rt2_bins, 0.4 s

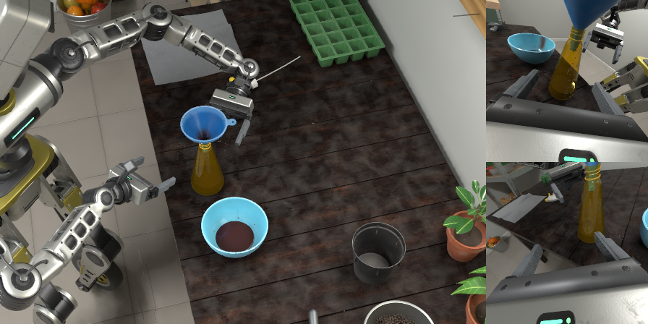R 330 184 117, 12 91 -40, 99 -13 1, 100. L 409 374 120, 15 -95 -26, -99 -15 0, 104. Camera 1106 -677 1638, -31 52 -79, 86 51 0

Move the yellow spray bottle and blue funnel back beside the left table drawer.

0 128 128 128 128 128 128 22 134 92 118 128 128 128 20
